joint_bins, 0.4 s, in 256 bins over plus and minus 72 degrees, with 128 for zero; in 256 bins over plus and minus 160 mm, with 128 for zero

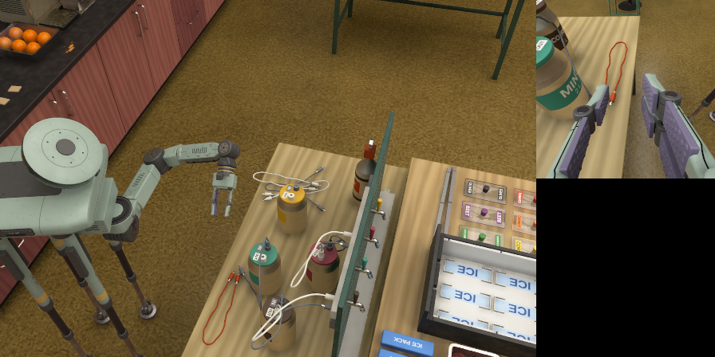R joints -79 86 68 102 32 93 70, 605 46 238, -17 -84 -52, -97 24 -7, 37. Torso joints 539. Base. Camera 801 -1212 1822, 0 67 -75, 100 -4 -4

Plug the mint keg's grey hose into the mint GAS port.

132 140 140 146 150 109 112 78 128 128 128 128
